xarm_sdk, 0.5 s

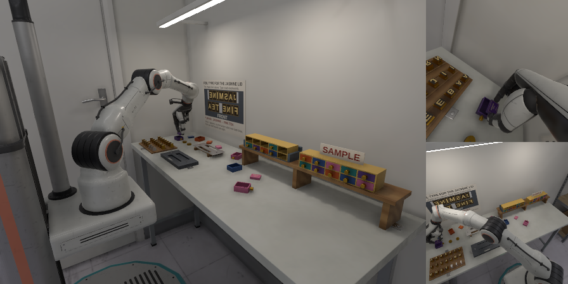R 617 557 55, 0 0 -100, 6 100 0, 19, tips 21 37 177, 22 92 178, 10 63 90, -14 60 81, -31 59 73. Base. Camera -42 -792 405, 53 80 -28, 82 -57 -4
arm.set_servo_cartesian([616.7, 557.3, 54.8, -180.0, 0.3, 176.8])
arm.set_gripper_position(121)
arm.move_thumb(21.0, 36.8, 176.9)
arm.move_index(21.6, 92.0, 178.3)
arm.move_middle(9.5, 63.2, 89.9)
arm.move_ring(-14.0, 60.2, 80.6)
arm.move_little(-30.7, 59.0, 73.0)
base.move(0.0, 0.0, 0.0)

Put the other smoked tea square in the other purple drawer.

arm.set_servo_cartesian([616.1, 562.2, 53.9, -180.7, -0.2, 178.7])
arm.set_gripper_position(26)
arm.move_thumb(21.8, 44.4, 174.9)
arm.move_index(22.5, 85.0, 176.7)
arm.move_middle(9.5, 62.8, 90.6)
arm.move_ring(-14.4, 59.8, 80.7)
arm.move_little(-30.2, 59.0, 72.8)
